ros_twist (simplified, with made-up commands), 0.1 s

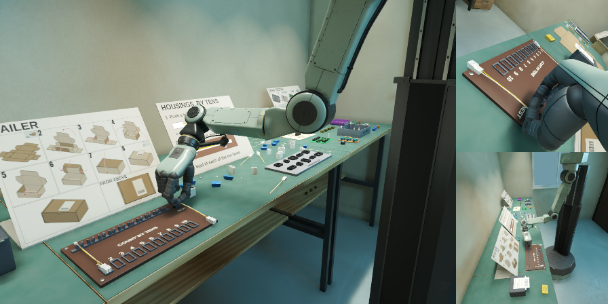R 512 -139 800, 5 8 -100, 57 81 10, 0, tips 24 49 128, 25 64 130, 8 54 76, -14 51 68. Base. Camera 427 632 1157, -7 -96 -26, -100 8 -2

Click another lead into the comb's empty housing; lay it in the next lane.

twist: {linear: {x: 0.000, y: 0.000, z: 0.000}, angular: {x: 0.00, y: 0.00, z: 0.00}}
gripper: {position: 0.000}
thumb: {thumb_x: -0.010, thumb_y: -0.006, thumb_z: 0.008}
index: {index_x: 0.000, index_y: 0.000, index_z: 0.000}
middle: {middle_x: 0.000, middle_y: 0.000, middle_z: 0.000}
ring: {ring_x: 0.000, ring_y: 0.000, ring_z: 0.000}
cmd_vel: {linear: {x: 0.000, y: 0.000}, angular: {z: 0.00}}
